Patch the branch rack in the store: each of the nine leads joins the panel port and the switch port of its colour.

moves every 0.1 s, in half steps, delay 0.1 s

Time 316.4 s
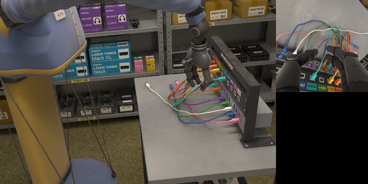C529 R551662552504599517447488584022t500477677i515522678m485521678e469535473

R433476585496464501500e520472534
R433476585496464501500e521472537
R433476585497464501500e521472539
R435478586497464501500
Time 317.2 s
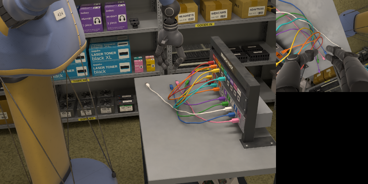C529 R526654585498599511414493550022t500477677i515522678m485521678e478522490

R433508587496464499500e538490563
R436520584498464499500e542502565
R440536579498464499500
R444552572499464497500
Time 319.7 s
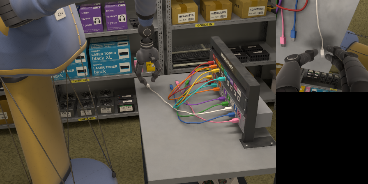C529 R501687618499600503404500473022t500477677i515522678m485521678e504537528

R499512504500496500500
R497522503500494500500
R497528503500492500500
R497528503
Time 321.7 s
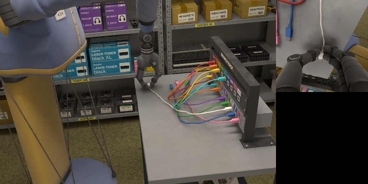C529 R501695618499600504405501468007t500483676i515513677m485513678e506543529

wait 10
R495496503
R496484501
R497462497e489468490
R499442491e481450481
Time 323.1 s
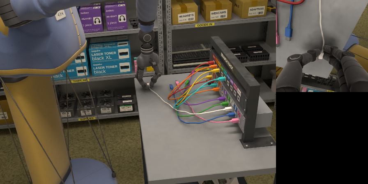C529 R501694618499600504405500468006t500484676i515512677m485514679e505542529

R496426473500504500500e469442460
R496420454500510500500e458440437
R494428430499518502500
R495444414499526504500
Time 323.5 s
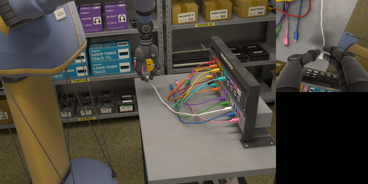C529 R500680612499600504404501471006t500484676i515512677m485514679e499530521

R496462404499532504500e442476402
R498472400497534503500e440482404
R502474399497534503500e435488404
R505476398499534504500e429490402
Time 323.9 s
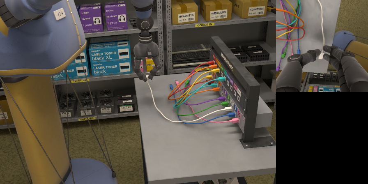C529 R500671593498600504400499492006t500484676i515512677m485514679e487523501

R510472400499534502500
R512470401499534502500
R516466402497534501500
R520464403497534503500
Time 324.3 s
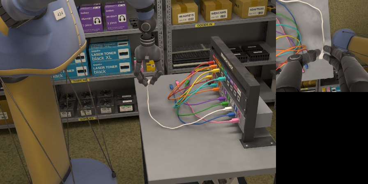C529 R501666571498600505401497516006t500484676i515512677m485514679e471521482

R524464405499532504500e424522419
R526464405499532502500e423528421
R528464404499534502500
R537462409499534502500
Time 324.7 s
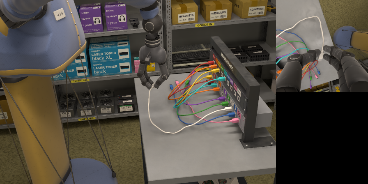C529 R506659550497600505408495539006t500484676i515512677m485514679e454524465

R546466414499534502500
R557468420497534501500e470498482
R569470428499534502500e491496497
R580474438499534502500
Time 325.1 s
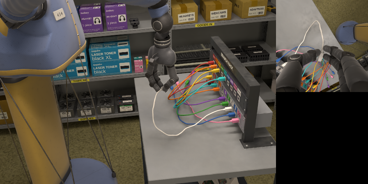C529 R515652531497600507421493561006t500484676i515512677m485514679e443524458

R590482452499534502500
R596488465499532502500
R603492478500532500500e554510533
R604494484500534500500e559510539
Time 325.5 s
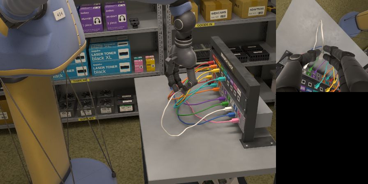C529 R531648520496600508436491576006t500484676i515512677m485514679e448525460

R603498488500534500500e562518540
R602504490500534500500e562526540
R592516495501534498500e561534537
R580526500501534498500
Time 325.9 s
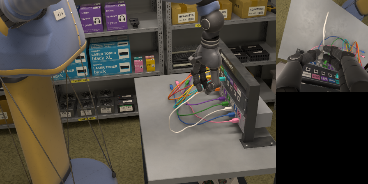C529 R556648515497599510459489591006t500484676i515512677m485514679e460527469

R558534503501530498500
R538536506501526498500
R521528505499518497500
R511520506499512497500
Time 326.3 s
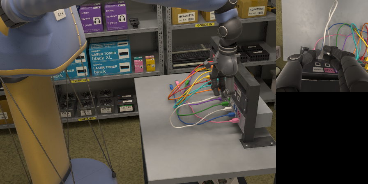C529 R569655515499599512480488597006t500484676i515512677m485514679e469535473

R505510504
R501506503
hold
hold
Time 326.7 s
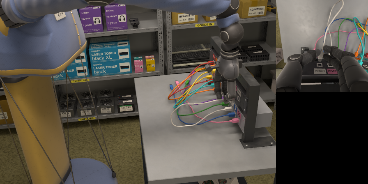C529 R571659515500599512485488598006t500484676i515512677m485514679e471537474

hold
hold
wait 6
R502496501504492501500
R509496499508484501500
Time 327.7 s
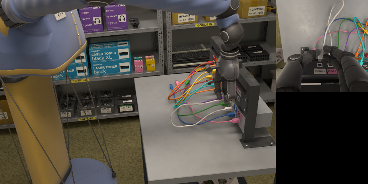C529 R571659515500599512485488598006t500484676i515512677m485514679e471538474

R511496498512480502500
R511496498510482501500
R510496501506490500500
R508496503503496499500
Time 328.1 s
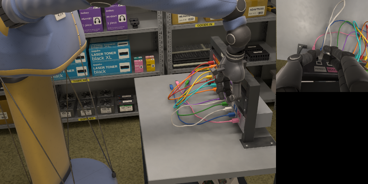C529 R574659514497598519472481594006t500484676i515512677m485514679e472539475

R507496504
R506496502498500499500
R505496504
R505496504496500499500
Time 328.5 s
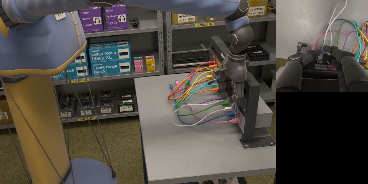C529 R575659514497598519472481594005t500485676i515512677m485514679e473539476

R504496506494500500500
R503496505
hold
hold
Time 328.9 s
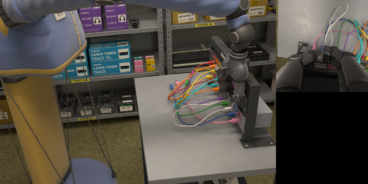C529 R576658515497599516472483594005t500485676i515511677m485514679e475538478

hold
R504498501t500512495i500493497m500486494
R508498503499500497500t500513495i500492497m500485494
R511496504499500496500e506502506
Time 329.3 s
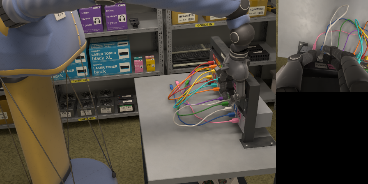C529 R577658515497599516472483594005t500485675i515511677m485514679e475538478

R513496504501500492500
R516496503501500490500
R516498503499500489500m500484494
R518498504499502489500t500513495
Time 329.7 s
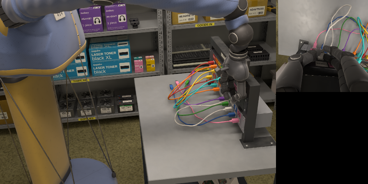C529 R578659514501599517471484594005t500486676i515511677m485515679e474538477

R521496505499502489500
R521498505501500492500
R521498505
R521498505
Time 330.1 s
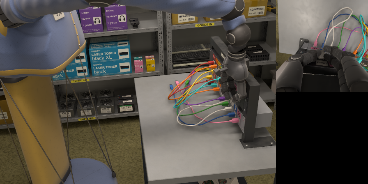C529 R579658515505598517470486594004t500487676i515513677m485516680e473539476

R520498504
R509498505
R499498504
R495498503
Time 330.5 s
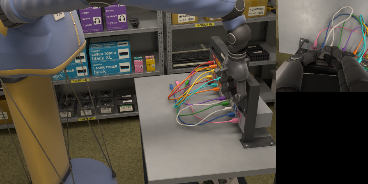C529 R579658515505598517470486594005t500487676i515513677m485515680e473539475

R492498504
R492498504
hold
hold
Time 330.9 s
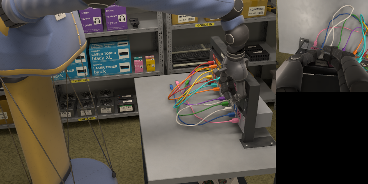C529 R579658515506598517470486594004t500486676i515512677m485515680e471539473

hold
hold
R497496503t500514494i500490497m500483493
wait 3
Rt500514494
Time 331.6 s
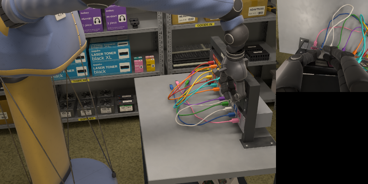C529 R578658515507598517470486594004t500486676i515512677m485514680e470539473

Rt500508496i500496498m500490495
Rt500498499i500504500m500500497
Rt500492500i500510501m500507498
Rt500491500i500510501m500508499
Rt500493501i500510501
Rt500497500i500503500m500503500
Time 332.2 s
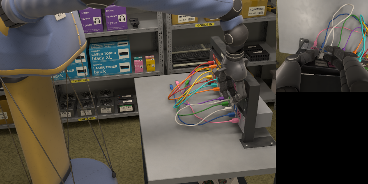C529 R578658515507598517470486594018t500479676i515519678m485519678e470539473

hold
Rt500501500i500499500
hold
R497494501
R495488503
R491478503
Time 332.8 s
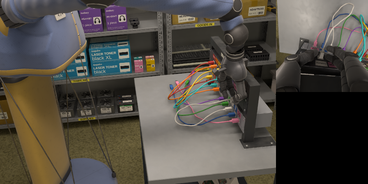C529 R578658515507598517470486594022t500477676i515522678m485522678e470539473

R482460502
R471446505
R450444523500498500500
R437454549499494502500e473474487
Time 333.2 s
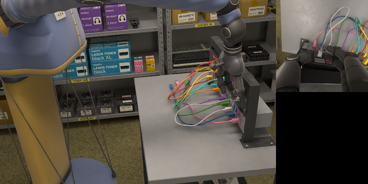C529 R576653515507598517470486594022t500477676i515522678m485522678e466535470

R440474577497490501500e491480501
R454490599497486501500e514486520
R469498612497484503500
R481496614497482501500
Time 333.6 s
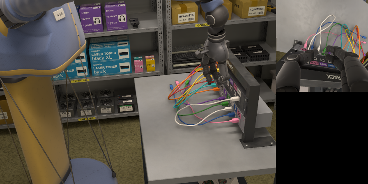C529 R564645529506599516464488593022t500477676i515522678m485522678e463530470

R486496616497482501500
R487498614497484501500e549492555
R491496615497484501500e551490561
R493496616498482499500e550492563
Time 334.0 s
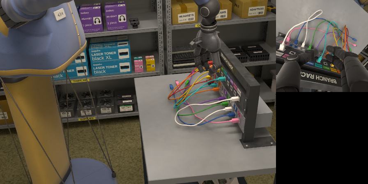C529 R561645552504599514453489588022t500477676i515522678m485522678e472527479

R495498616498482499500
R495498614498482499500
R495496614497484501500
R495496614498484499500e548494582
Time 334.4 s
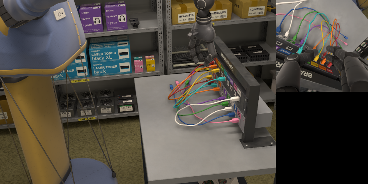C529 R560645576502599512442491581022t500477676i515522678m485522678e482525493

R496496617496484499500
R497494615496482499500
R499496616498482499500
R500498614498484499500e539500591
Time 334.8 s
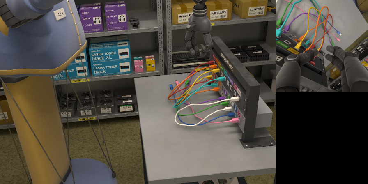C529 R560645599501600510433493574022t500477676i515522678m485522678e492523512

R500498614498484499500e535498596
R502498614499484497500e533500597
R502510613499482497500
R503528604497482497500
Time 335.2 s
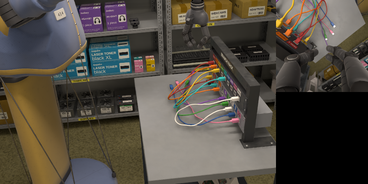C529 R561645623500600508425495566022t500477676i515522678m485522678e500522531

R502558587497484497500
R500582568499484497500
R499598546499484497500e528560556
R500604532499482497500e524560548
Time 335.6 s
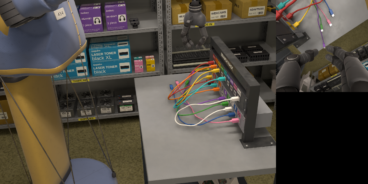C529 R562656641500600506417497556022t500477676i515522678m485522678e507529549

R500600519497482497500
R499588510497484497500
R497570508499486497500
R497556503499488497500
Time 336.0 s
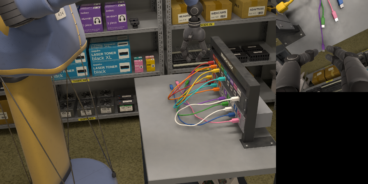C529 R562677646500600504411499545022t500477676i515522678m485522678e511541558

R497538501499492497500
R497526501499494497500
R499512502
R499506502
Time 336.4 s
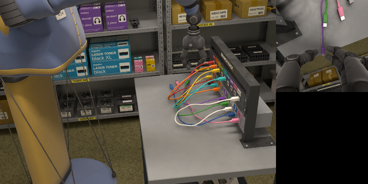C529 R562686646501600503408500539022t500477676i515522678m485522678e512546561

hold
hold
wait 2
R497498501
R495504503500498500500
